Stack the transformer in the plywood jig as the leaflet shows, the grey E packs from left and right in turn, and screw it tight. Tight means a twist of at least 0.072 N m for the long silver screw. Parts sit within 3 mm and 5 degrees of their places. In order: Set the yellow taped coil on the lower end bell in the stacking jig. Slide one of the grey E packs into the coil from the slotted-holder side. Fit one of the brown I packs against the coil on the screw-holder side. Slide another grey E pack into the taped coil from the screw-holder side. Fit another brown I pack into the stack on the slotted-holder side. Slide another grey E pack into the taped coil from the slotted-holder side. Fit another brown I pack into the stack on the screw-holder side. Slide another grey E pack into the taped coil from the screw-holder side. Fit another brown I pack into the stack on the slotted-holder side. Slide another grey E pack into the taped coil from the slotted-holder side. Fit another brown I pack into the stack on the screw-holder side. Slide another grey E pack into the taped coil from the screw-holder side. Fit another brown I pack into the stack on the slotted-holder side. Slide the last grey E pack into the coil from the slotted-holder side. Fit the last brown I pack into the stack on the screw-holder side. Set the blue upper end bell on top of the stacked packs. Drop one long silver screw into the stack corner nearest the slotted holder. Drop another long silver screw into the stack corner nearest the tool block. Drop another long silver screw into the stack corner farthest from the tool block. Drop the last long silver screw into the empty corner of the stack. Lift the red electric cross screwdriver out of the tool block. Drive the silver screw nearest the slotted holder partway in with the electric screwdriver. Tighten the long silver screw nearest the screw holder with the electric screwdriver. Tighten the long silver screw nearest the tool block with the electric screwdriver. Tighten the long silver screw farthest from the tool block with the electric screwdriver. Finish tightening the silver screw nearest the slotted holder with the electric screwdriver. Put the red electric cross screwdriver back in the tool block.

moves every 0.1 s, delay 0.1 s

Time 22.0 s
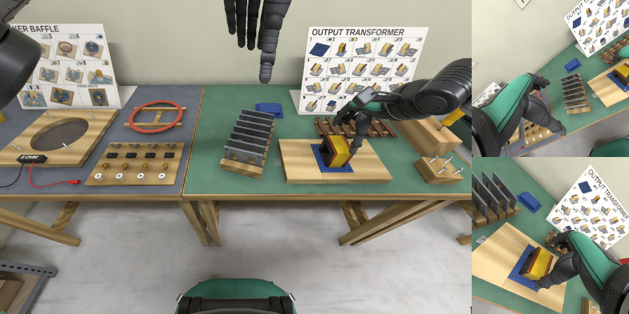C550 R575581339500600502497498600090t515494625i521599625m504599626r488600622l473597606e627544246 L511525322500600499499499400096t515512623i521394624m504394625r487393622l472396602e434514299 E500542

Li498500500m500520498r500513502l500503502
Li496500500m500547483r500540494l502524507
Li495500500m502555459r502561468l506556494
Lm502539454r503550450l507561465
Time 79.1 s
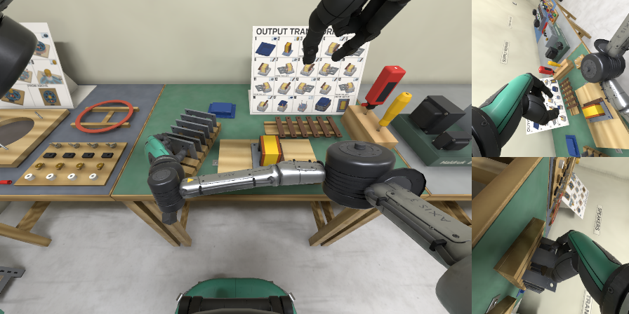C550 R458591338525543587404499528019t516523624i516571626m506545563r490542556l478542551e554560295 L532522315492590542402500481015t515474624i515432626m506456574r490460566l478461559e435511299 E500542

R523483491497505508500r500501499e520499501
R532490488495507511500e529503497
R539494487494509514500e535508493
R542495488494510515500e538510489
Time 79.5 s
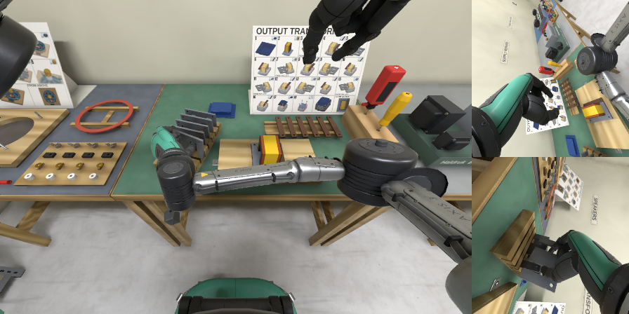C550 R469586333525552582408488536019t516523624i515571625m506545563r490543556l478542551e566562294 L532522315492590542402500481015t515474624i515432626m506456574r490460566l478461559e435511298 E500542

R543494490494510515500e539509487
R542492493493510515500e540505485
R542492495492510515500e540503484
R541490498492509515500e540500482
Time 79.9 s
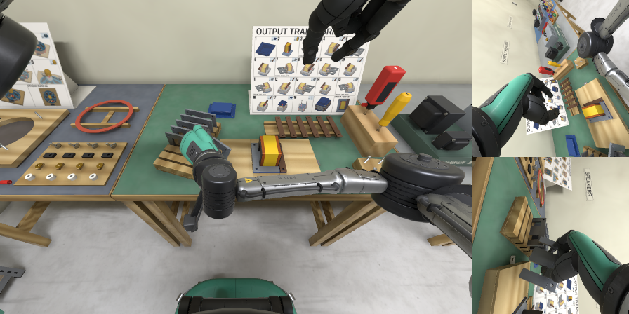C550 R487583329523565572418473551019t516523624i515570625m506545563r490543556l478542551e583564288 L532522315492590542402500481015t515474624i515432626m506456574r490460566l478461559e435511299 E500542

R541490500492509515500e539498480
R540488502492509515500e538494478
R539488503491509515500e537490477
R537487505491508515500e536487476
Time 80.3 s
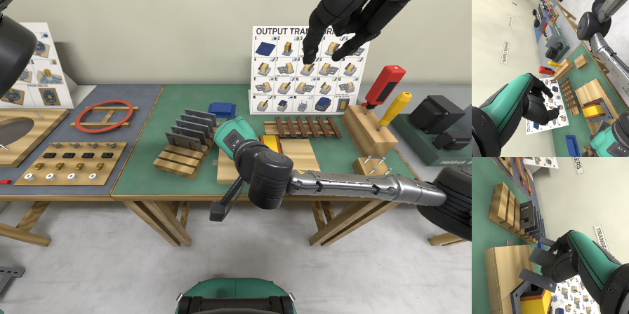C550 R505579329515578560433463564019t516523624i515570625m506545563r490543556l478542551e600562278 L532522315492590542402500481015t515474624i515432626m506456574r490460566l478461559e435511298 E500542

R537487506491508515500e534485475
R536488507491508515500e532483474
R536489509490508515500t499519495i503482495
R534489510490507514500
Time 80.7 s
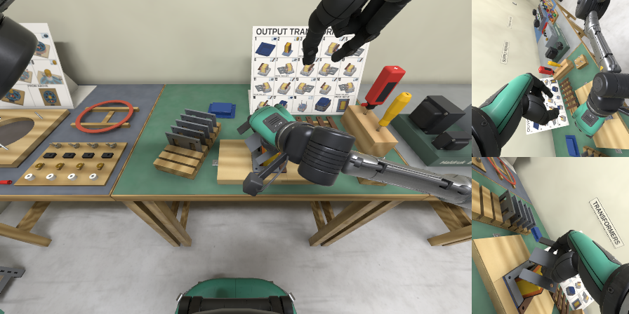C551 R520575332502588547450460577019t515523624i514570625m506545563r490543556l478542551e614555267 L532522315492591542402500481015t515474624i515432626m506456574r490460566l478461559e435511299 E500542

R533490510490507514500
R532492510490508514500
R531494511489508514500
R528497510489507514500
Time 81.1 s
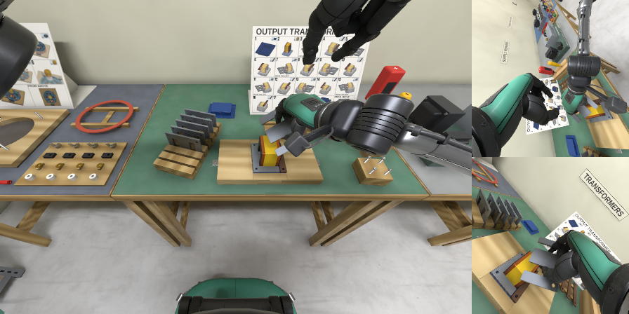C550 R533572336488593534468464588019t513523624i515570625m506545563r490543556l478542551e622547256 L532522315492590542402500481015t515474624i515432626m506456574r490460566l478461559e435511299 E500542

R526500510489507514500
R523505509488507513500t503519496i503481495
R520510507487507512500
R515519504487507511500
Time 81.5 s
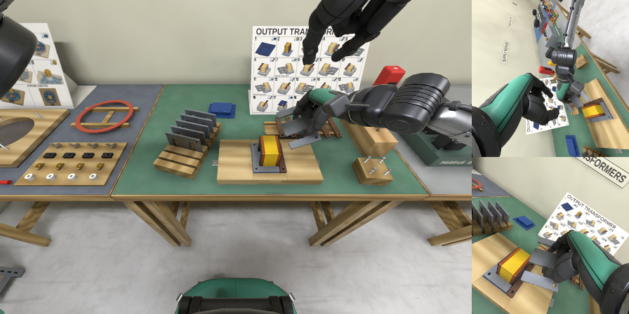C550 R544574340471594519483476596019t513523624i516570625m506545563r490543556l478542551e625543250 L532522315492590542402500481015t515474624i515432626m506456574r490460566l478461559e435511299 E500542

R510527501487507509500
R503534498488506507500t503518495i501482495
R499538495489505506500
R498535495492504504500t503517496i501484496e498507502
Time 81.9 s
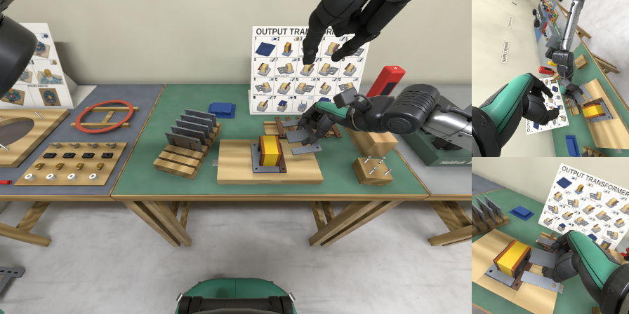C550 R546586339460592504495493600019t513523624i515570625m506545563r490543556l478542551e625546250 L532522315492590542402500481015t515474624i515432626m506456574r490460566l478461559e435511299 E500542

R497527496495503502500t503517496e498505502
R498517497
R499508498t503517496
hold
